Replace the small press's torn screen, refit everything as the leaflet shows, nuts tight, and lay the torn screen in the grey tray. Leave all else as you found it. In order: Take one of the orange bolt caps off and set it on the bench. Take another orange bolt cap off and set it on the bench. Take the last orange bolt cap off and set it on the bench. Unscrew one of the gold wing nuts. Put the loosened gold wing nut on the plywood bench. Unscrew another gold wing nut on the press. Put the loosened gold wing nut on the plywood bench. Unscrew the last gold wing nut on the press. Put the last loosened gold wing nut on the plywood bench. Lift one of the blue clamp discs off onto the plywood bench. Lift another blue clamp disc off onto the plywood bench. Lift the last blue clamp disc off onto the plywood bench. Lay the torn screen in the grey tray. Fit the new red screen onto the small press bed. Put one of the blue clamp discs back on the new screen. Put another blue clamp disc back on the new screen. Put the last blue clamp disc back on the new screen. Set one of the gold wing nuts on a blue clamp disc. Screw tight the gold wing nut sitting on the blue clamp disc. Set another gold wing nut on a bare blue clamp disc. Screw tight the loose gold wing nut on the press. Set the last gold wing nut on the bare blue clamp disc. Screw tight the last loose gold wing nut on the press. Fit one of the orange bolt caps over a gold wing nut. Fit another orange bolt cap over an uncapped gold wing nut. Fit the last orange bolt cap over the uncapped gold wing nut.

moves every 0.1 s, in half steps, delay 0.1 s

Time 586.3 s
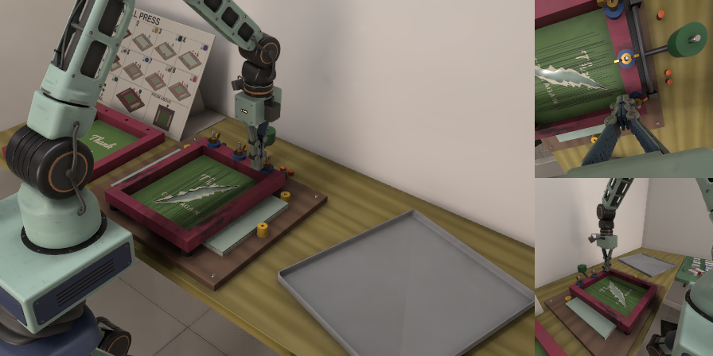C534 R499680530500600500563500578000e446555488

R547500511
R542500530
R533500539
R513500547
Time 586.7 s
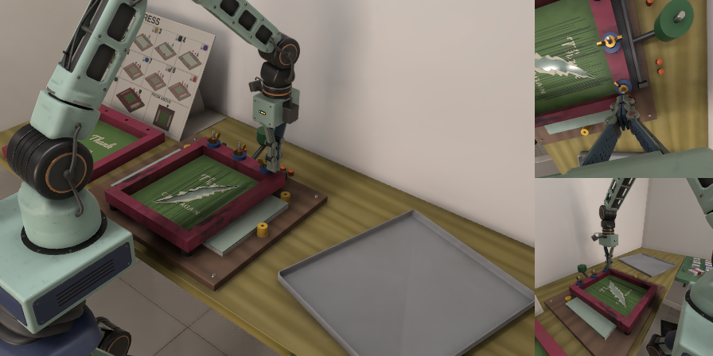C534 R508680532500600500563500578000e450558491

R488500547
R467500544
R458500534
R454500511e471486503
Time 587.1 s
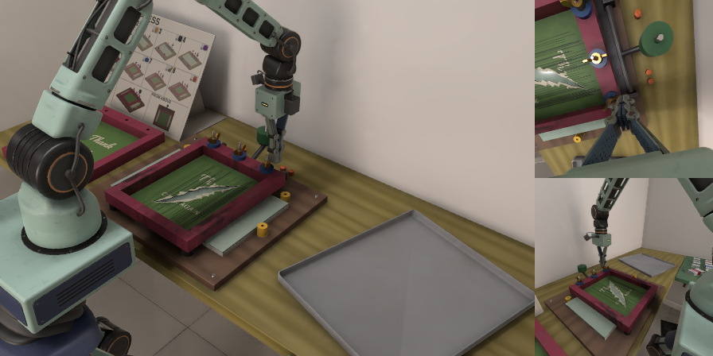C534 R507680541500600499563500578000e450561495

R455498484
R460500464
R469500455
R492500452
